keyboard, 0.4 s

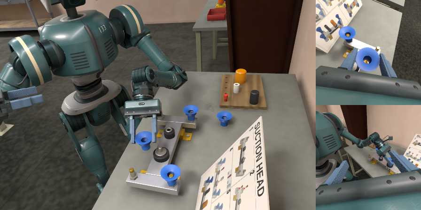R -384 313 567, 81 18 55, 58 -20 -79, 110. L -110 502 549, -6 64 -77, -100 2 9, 54. Base. Camera 1500, -7 57 82, 99 13 0

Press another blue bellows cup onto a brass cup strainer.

L> a31 f9 s1 e2 x8
